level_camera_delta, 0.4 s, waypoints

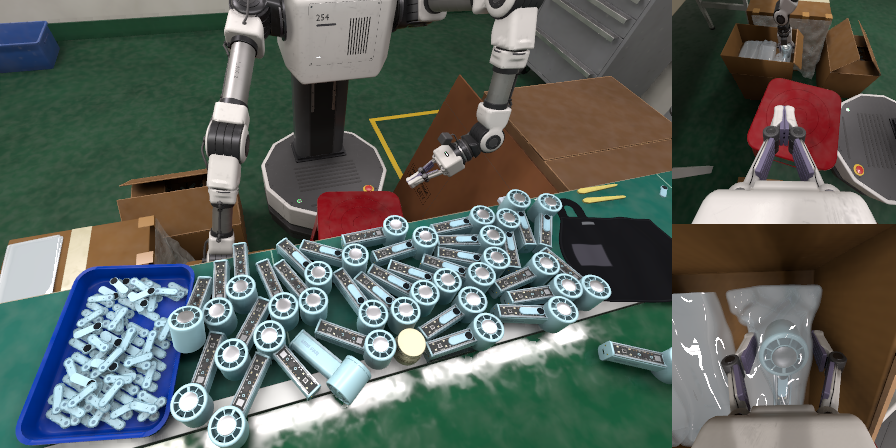R -311 1057 503, -23 97 7, -21 -12 97, 68. L 251 704 673, -80 55 -26, -31 0 95, 0. Camera 1398, 5 80 59, 100 -6 0

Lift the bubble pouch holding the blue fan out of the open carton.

R500501501500500500480 L500500500500501500501
